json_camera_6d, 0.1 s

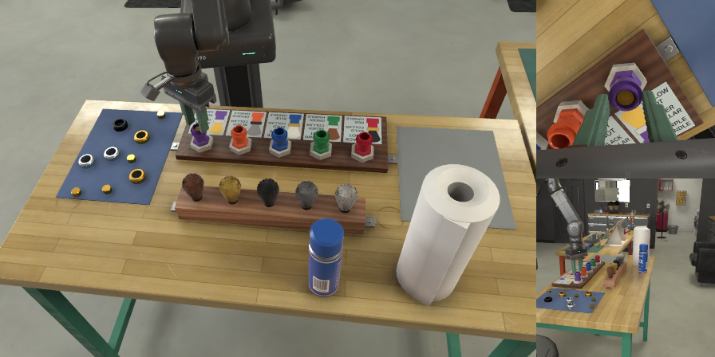R -160 -125 1037, 6 64 77, -78 -45 44, 33. Camera 1566, -6 -64 -77
{"arm": {"position": [-0.160, -0.125, 1.037], "rotation": [-0.624, 0.625, -0.468, -0.779, -0.451, 0.436], "gripper": 0.033}}

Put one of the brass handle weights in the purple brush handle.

{"arm": {"position": [-0.161, -0.128, 1.036], "rotation": [-0.622, 0.627, -0.469, -0.780, -0.450, 0.435], "gripper": 0.035}}
